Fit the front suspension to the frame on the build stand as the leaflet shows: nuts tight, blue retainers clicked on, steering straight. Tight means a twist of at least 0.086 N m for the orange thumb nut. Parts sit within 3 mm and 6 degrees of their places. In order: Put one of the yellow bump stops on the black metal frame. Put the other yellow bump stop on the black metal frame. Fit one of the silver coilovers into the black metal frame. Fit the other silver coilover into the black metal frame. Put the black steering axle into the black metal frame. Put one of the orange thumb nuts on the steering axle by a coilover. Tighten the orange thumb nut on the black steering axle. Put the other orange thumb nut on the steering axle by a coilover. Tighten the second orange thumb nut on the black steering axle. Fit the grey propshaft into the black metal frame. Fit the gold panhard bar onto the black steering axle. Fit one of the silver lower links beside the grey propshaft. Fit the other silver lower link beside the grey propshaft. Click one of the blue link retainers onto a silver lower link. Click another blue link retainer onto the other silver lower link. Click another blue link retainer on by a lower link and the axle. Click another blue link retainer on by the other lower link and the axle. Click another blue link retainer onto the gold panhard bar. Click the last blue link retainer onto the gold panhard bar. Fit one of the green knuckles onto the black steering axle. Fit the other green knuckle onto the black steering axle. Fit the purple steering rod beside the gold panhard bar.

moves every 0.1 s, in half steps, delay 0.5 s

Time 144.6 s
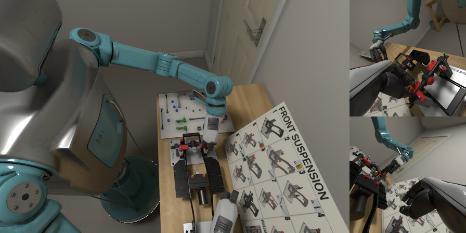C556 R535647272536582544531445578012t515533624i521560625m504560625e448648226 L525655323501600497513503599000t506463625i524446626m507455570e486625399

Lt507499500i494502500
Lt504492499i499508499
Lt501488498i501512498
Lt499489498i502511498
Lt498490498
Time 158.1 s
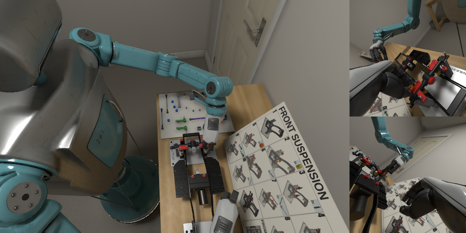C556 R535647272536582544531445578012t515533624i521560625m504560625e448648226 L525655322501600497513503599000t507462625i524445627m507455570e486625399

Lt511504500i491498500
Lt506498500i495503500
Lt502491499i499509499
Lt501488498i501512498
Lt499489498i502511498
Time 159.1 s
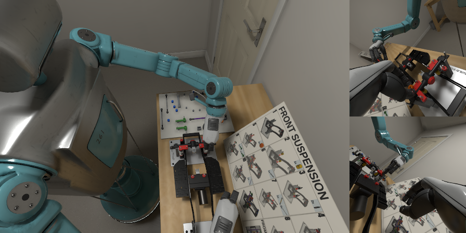C556 R535647272536582544531445578012t515533624i521560625m504560625e448648226 L525655322501600497513503599003t516466625i516441626m507455570e486625399

Lt498488497i503511497
hold
hold
Lt497499500i502501500
Lt496501500i504498500
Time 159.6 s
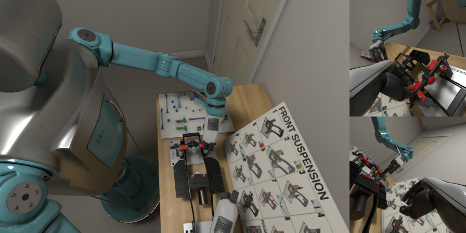C556 R535647272536582544531445578012t515533624i521560625m504560625e448648226 L525655322501600497513503599002t513465625i518442626m507455570e486625399

Lt496502500
Lt499503499i501497499
Lt503504500i495496500
Lt508505500i492496500
Lt509503500i491497500
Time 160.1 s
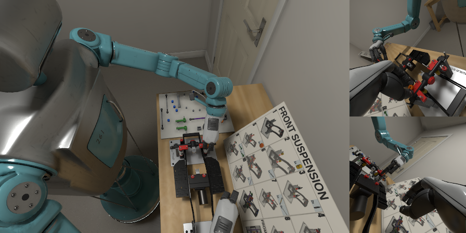C556 R535647272536582544531445578012t515533624i521560625m504560625e448648226 L525655322501600497513503599001t509465625i522442627m507455570e486625399

Lt507499500i495501500
Lt503493499i499507499
Lt501489498i501512498
Lt499488497i502512497
Lt499490498
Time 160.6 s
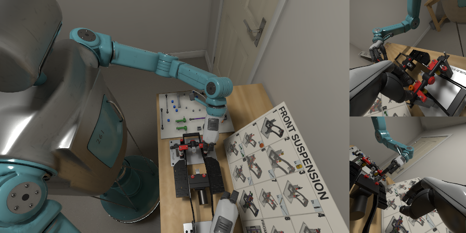C556 R535647272536582544531445578012t515533624i521560625m504560625e448648226 L525655322501600497513503599008t512469625i519438626m507455570e486625399

hold
Lt499490498
hold
Lt499490497i502510497
Lt499490497
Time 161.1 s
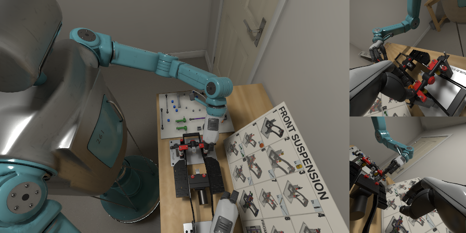C556 R535647272536582544531445578012t515533624i521560625m504560625e448648226 L525655322501600497513503599003t515466624i516441626m507455570e486625399

Li502510497
Lt499490497i502510497
Lt499499500i501500500
Lt499502500i502498500
Lt499504500i502496500
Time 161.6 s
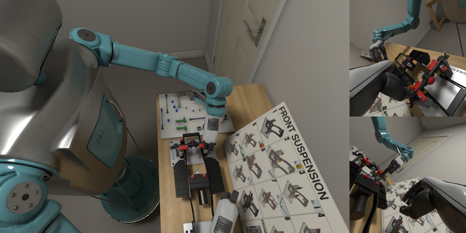C556 R535647272536582544531445578012t515533624i521560625m504560625e448648226 L525655322501600497513503599002t514465625i517442626m507455570e486625399

Li501497499
Lt501503500i498497500
Lt503502500i496498500
Lt505501500i496499500
Lt504499500i498501500
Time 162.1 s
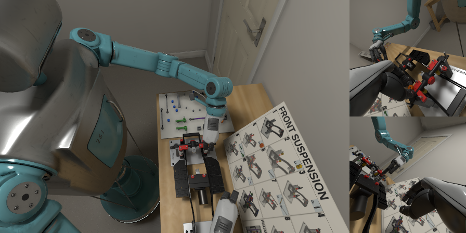C556 R535647272536582544531445578012t515533624i521560625m504560625e448648226 L525655322501600497513503599004t512467625i519440626m507455570e486625399

Lt502495499i499505499
Lt501490498i501510498
Lt501487497i502513497
Lt499489498
hold
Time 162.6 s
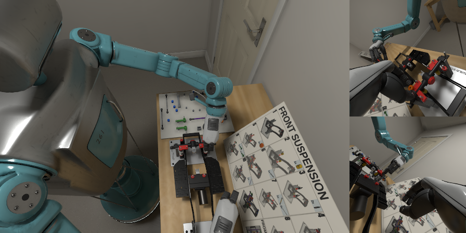C556 R535647272536582544531445578012t515533624i521560625m504560625e448648226 L525655322501600497513503599009t515470625i516437626m507455570e486625399

hold
Lt499490497
hold
hold
hold
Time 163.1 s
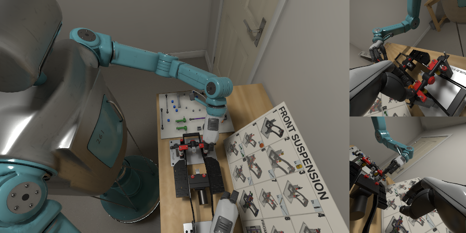C556 R535647272536582544531445578012t515533624i521560625m504560625e448648226 L525655322501600497513503599003t515466625i516442626m507455570e486625399

hold
hold
Lt501492498i501507498
Lt501498499i501501499
Lt500504500i501496500
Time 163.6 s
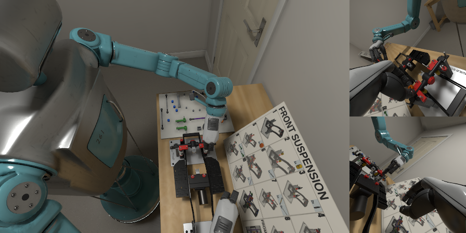C556 R535647272536582544531445578012t515533624i521560625m504560625e448648226 L525655322501600497513503599002t514466625i516441626m507455570e486625399

hold
Li500497500
Lt500502500i499498500
Lt501501500
Lt500499500i500501500
Lt501500500i499500500m500500501
Lm499500502
Lm499501504
hold
Lm500500502
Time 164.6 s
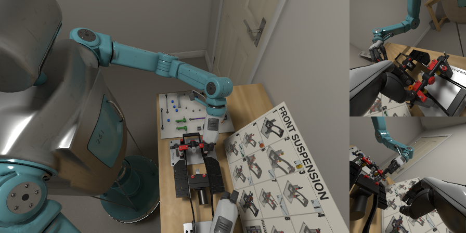C556 R535647272536582544531445578012t515533624i521560625m504560625e448648226 L525655322501600497513503599008t515469625i516438626m507455570e486625399

L500502500m500500501
hold
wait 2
Lt500495500i500505500
Lt500494500i501506500
Lt500499500i501507500
